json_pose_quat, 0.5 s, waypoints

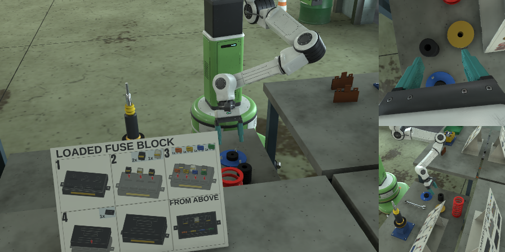R 705 -282 172, 48 -7 -88, -14 -99 0, 76. Base. Camera 1956 -813 1079, -82 24 -53, 30 95 -4
{"arm": {"position": [0.705, -0.282, 0.172], "rotation": [0.017, 0.966, -0.069, 0.249], "gripper": 0.076}, "base": [0.000, 0.000, 0.000]}

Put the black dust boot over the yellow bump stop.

{"arm": {"position": [0.741, -0.242, 0.127], "rotation": [-0.009, 0.967, 0.024, 0.252], "gripper": 0.079}}
